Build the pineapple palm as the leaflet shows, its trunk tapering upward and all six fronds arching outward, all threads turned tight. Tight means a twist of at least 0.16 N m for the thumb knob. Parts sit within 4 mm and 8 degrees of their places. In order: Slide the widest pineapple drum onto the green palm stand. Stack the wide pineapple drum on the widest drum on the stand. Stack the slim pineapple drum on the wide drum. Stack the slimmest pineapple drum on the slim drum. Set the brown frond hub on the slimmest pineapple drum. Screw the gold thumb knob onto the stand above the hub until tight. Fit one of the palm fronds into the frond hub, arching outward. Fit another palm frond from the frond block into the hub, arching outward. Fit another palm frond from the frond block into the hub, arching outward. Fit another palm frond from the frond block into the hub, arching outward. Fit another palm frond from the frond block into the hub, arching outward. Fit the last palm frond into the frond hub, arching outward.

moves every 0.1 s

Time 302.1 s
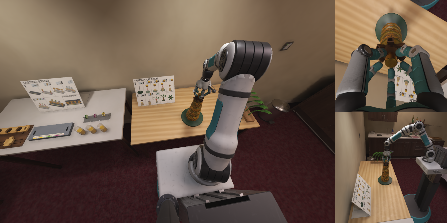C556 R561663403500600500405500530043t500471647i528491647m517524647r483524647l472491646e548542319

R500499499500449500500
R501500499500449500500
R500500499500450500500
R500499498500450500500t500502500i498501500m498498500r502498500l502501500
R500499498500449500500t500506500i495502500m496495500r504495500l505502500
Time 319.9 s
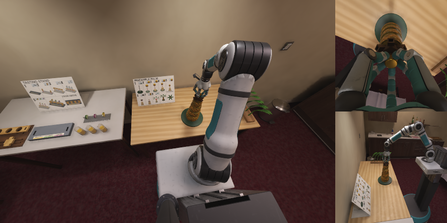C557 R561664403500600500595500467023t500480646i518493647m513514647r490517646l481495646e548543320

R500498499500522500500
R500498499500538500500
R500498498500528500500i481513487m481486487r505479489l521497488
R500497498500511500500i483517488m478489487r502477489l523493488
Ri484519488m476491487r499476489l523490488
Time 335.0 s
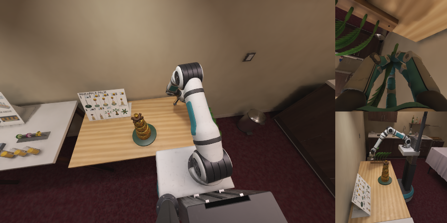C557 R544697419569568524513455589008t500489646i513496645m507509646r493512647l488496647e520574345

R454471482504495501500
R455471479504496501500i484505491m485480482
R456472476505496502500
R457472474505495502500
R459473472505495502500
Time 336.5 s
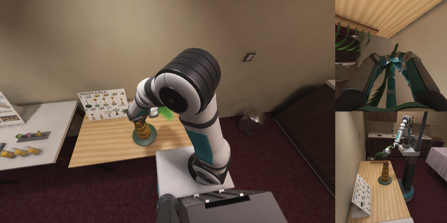C556 R482657361541567562497433574008t500490647i513496645m507509646r492512647l488496647e508535291

R482485446503493508500
R483487446503493508500
R481489447502492510500
R477493450501491511500
R469500466499493510500
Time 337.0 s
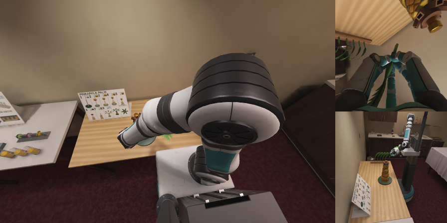C556 R469651333519569570498429570008t500490646i513496645m507509646r492512647l488496647e519528275

R463506484497495508500t499518488i487504492r511476483l524510482
R468510502494496505500t499518488
R480511514493496502500t499518488
R490511517493496501500t499518488
R495509514493496501500t499518488
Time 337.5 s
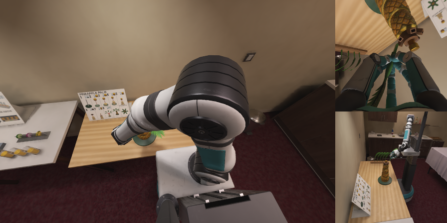C556 R456657336510577563497437577008t500490646i513496645m507509646r492512647l488496647e513530277

R498504508t499518488i487503493
Rt499518488
Rt499518488
Rt499518488
Rt498518488
Rt498518488
Rt498518488
R502500500t498518488i488503494
Rt498518488l524511482
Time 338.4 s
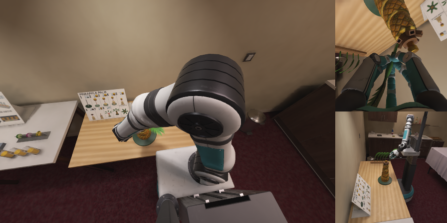C556 R456658337508578562496438579008t500490646i513496645m507509646r492512647l488496647e513530278

Rt498519488
R501499500t498519488
Rt498519488m485479481r511475482
R500501500499499501500t498519487
R499504501498498501500t498519487i489503494
R498506501498497501500t498519487
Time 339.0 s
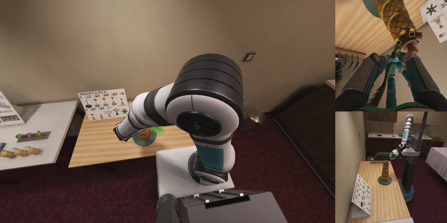C556 R455660338506579561495440580008t500490646i513496645m507509646r492512647l488496647e512531279

R498505502t498519487
R499503503t498519487
R501500504t498519487
R501499504t498519487
R501499504t498519488i489503495
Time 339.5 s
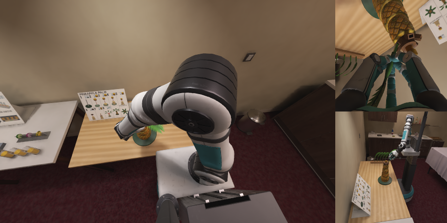C556 R454661340505580560495440580008t500490646i513496645m507509646r492512647l488496647e511531280

R501500503t498519488
R501500503t498519487i490503495
R501500501503502500500t498519487r510475482
R500501498507504500500t498519487l524510482
R498504495510505500500t498519487
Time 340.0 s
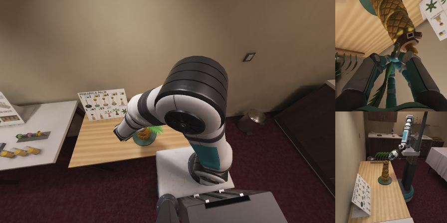C556 R454662340508575565498435576008t500490646i513496645m507509646r492512647l488496647e508532280

R497505494512507500500t498519487l525510481
R497506494513507500500t498519487l525510482
R498506494512506500500t498519487l524510482
R499504496508504500500t498519487
R500501498t498519487
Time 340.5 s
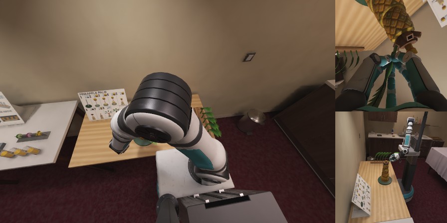C556 R453664338516562577505422562008t500490646i513496645m507509646r492512647l488496647e496538279

R502499499501501501500t498519487
R502499500t498519487
Rt498519487
Rt498519487
R500501501t498519487
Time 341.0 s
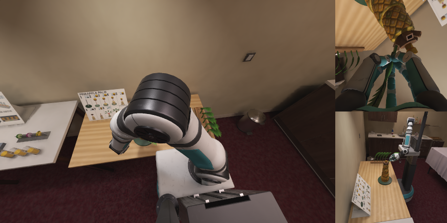C556 R453664338516562577506421561008t500490646i513496645m507509646r492512647l488496647e495538278

R499504503t498519487
R497506505t498519487
R497506505t498519487
R498504504t497519487
R500501502500500500500t497519487
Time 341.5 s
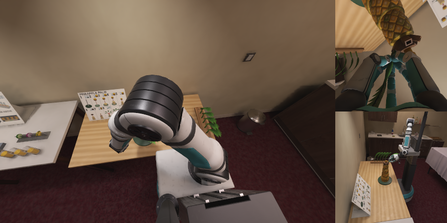C556 R451667340516561577506421561008t500490646i513496645m507509646r492512647l488496647e492541280

R501500500t497519487
Rt497519487
Rt497519487i491503495
Rt499510494i495501497m492489491r506487492l513505492
R501500501t500499500i499500500m500499500r500499500l501500500
Ri501500500m500501500r499500500l499500500
Rr499500500
Rt500500499i501499500m500500499r499500499l500500499
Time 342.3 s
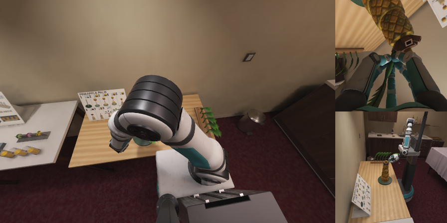C556 R451667340516561577506421561012t500488647i514496645m507512647r491514648l486495647e492541280

Rt500499499i502499500m501500499l499500499
Rt500495499i505498500m503503499r497503499l496499499
Rt500489500i509497501m506507500r495506499l492497499
Rt500487500i512496501m507509500r493509499l489496499
Rt500490501i511497501m506508501r495507500l491497501
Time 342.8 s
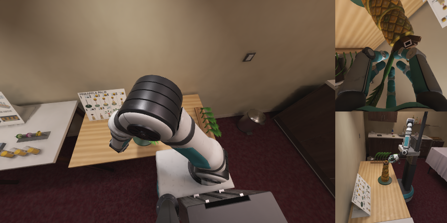C556 R451667340516561577506421561031t500476646i523492646m513518646r486521646l478493646e492541280

Ri506498501r497503501
hold
Ri499500500
R498497495
R492492488
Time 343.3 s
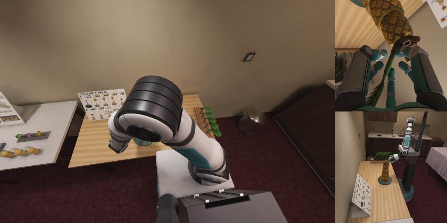C556 R450667339516561577505421561038t500473647i527491646m516522647r484522647l474491647e492541280

R487487481
R484485477
R483484476
R483484476
R483485476
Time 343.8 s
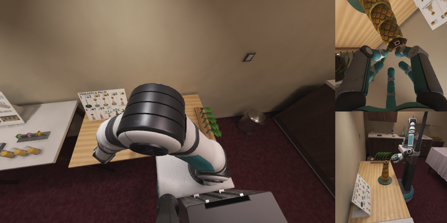C556 R440659326516561577506421561038t500473647i526491646m516522647r484522647l474491647e493539274

R483485476
R484483480499501500500
R485480487499502501500
R491478505498504502500
R501476529497506502500
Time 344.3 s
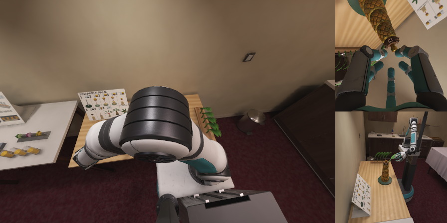C556 R433648322518564575510423563038t500473647i526491646m516522647r484522647l474491647e495538271

R510477547496508503500
R516480553496509503500
R520485554496510501500
R524491553496511500500
R528498551496511499500
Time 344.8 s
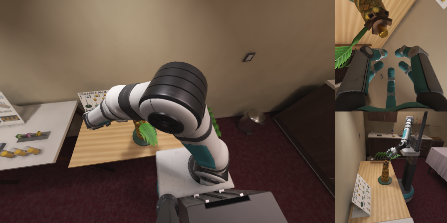C556 R443641350530570565524429566038t500473647i526491646m516522647r484522647l474491647e502535281

R531504549495511498500
R533509547495511498500
R536514544494510497500
R537518540494509496500
R538522537494509496500
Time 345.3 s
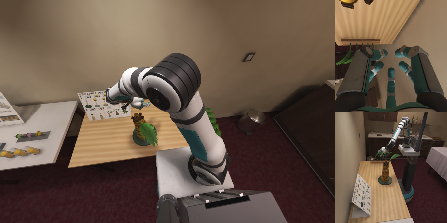C556 R462649375546575549533435568038t500473647i526491646m516522647r484522647l474491647e501540295

R539525534494509496500
R540527532493508496500
R541529529493507496500
R542530526493506496500
R543531523493505496500
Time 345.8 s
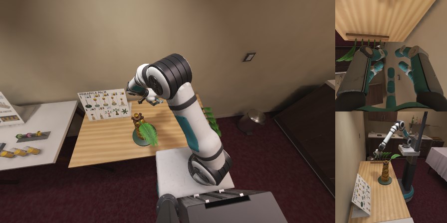C556 R485665391557576531538442572038t500473647i526491646m516522647r484522647l474491647e500549313

R543532521493504496500
R544532519493503496500
R544532518493503497500
R545533516493502497500
R546533514493501497500
